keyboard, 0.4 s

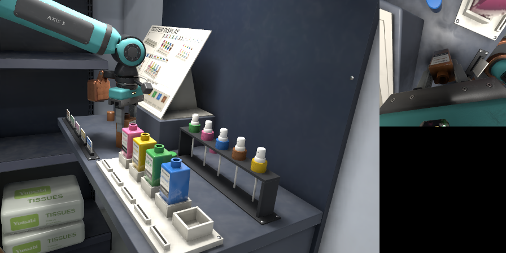R -168 297 875, 0 100 0, -44 0 -90, 44. Camera 1165, 3 31 95, 100 -9 0

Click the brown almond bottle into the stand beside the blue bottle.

> d1 r30 s1 e2 x10
